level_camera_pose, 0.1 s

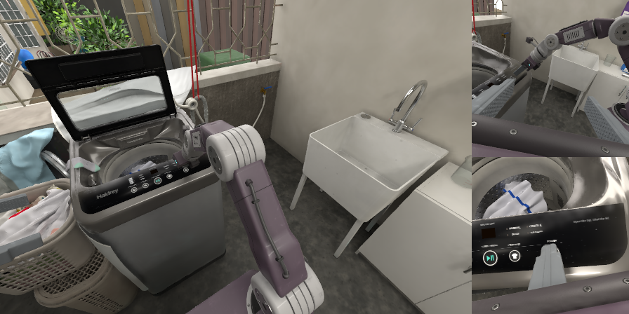R -211 571 596, -36 81 46, 78 0 62, 0. L -377 320 188, 65 32 69, 73 -1 -68, 110. Camera 1612, 0 67 75, 100 0 0
R447643399464581546578500562000 L406580297565532569573499432110

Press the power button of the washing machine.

R447642399464581546578500562000
